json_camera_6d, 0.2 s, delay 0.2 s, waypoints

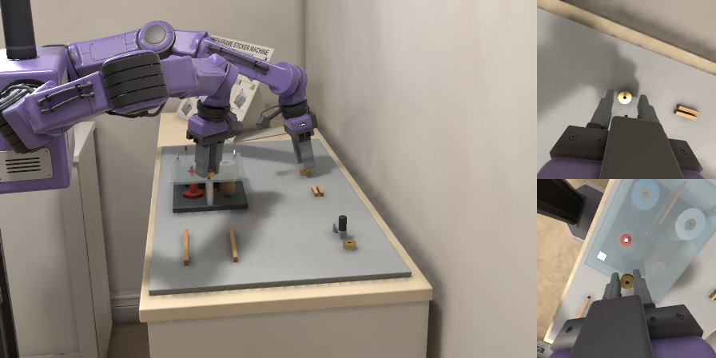R -132 -22 1542, -13 89 45, 69 -25 68, 24. L 92 -45 1774, 22 91 35, 26 30 -92, 44. Base. Camera 574, -2 -95 -32
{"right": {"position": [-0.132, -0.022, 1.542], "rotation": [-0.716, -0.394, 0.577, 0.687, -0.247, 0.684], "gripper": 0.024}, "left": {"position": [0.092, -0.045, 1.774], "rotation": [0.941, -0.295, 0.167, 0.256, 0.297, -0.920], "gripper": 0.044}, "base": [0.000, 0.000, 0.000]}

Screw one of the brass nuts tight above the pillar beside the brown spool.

{"right": {"position": [-0.130, -0.021, 1.545], "rotation": [-0.087, -0.503, 0.860, 0.996, -0.046, 0.074], "gripper": 0.016}, "left": {"position": [0.093, -0.046, 1.775], "rotation": [0.941, -0.294, 0.167, 0.256, 0.297, -0.920], "gripper": 0.044}, "base": [0.000, 0.000, 0.001]}
